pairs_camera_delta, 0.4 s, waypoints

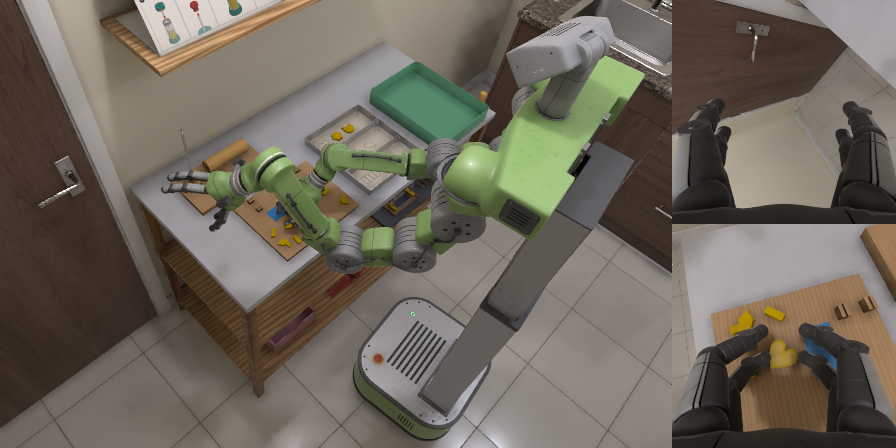R -150 -23 1594, -60 68 43, -49 -73 47, 33, tips 18 -25 146, 18 25 147, -18 24 147, -18 -25 147. L -333 -48 1203, -80 25 54, 57 58 58, 126, tips 18 74 147, 18 -74 147, -18 -74 147, -18 74 147. Base. Camera 2190, 8 -58 -81

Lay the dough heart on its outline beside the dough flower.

R: position x=-1 y=+6 z=+8 rotation rx=+0.0 ry=-0.1 rz=+0.0 thumb thumb_x=+0 thumb_y=+0 thumb_z=+0 index index_x=+0 index_y=+0 index_z=+0 middle middle_x=+0 middle_y=+0 middle_z=+0 ring ring_x=+0 ring_y=+0 ring_z=+0 | L: position x=+0 y=+0 z=+0 | base forward=+0 left=+0 turn_left=+0.0
